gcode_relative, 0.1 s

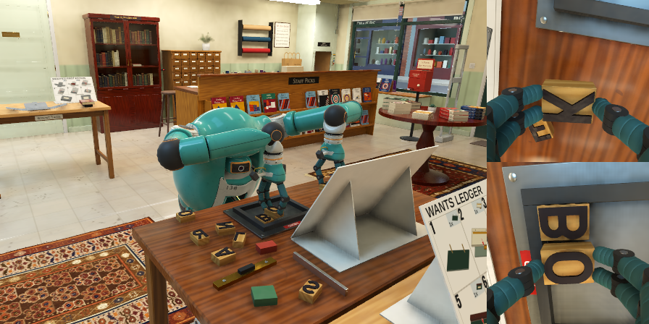R 511 -123 53, 8 1 -100, -100 -2 -8, 45, tips 0 -31 145, 12 32 147, -12 31 147. L 521 109 90, 1 -1 -100, -99 -12 -1, 45, tips 0 32 145, 12 -31 146, -12 -31 146. Base. Camera 1309 -785 529, -79 54 -30, 56 83 2

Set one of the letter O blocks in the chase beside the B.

T1 G91 G1 X0.5 Y-1.1 Z-4.3 A0.0 B0.0 C0.0 S30.6
T2 G91 G1 X0.0 Y0.0 Z0.0 A0.0 B0.0 C0.0 S30.7
